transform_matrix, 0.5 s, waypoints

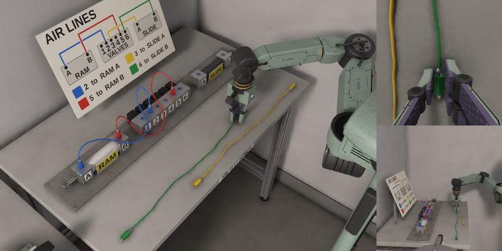R 621 -29 840, 0 0 -100, 100 10 0, 13. Base. Camera 43 858 1879, 47 -51 -72, -73 -68 0
matrix: -0.096 0.995 -0.002 0.621 0.995 0.096 0.002 -0.029 0.002 -0.002 -1.000 0.840; gripper: 0.013
base: 0.000 0.000 0.000

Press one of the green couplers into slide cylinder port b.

matrix: -0.100 0.925 -0.366 0.631 0.883 0.252 0.397 -0.082 0.459 -0.283 -0.842 0.892; gripper: 0.000
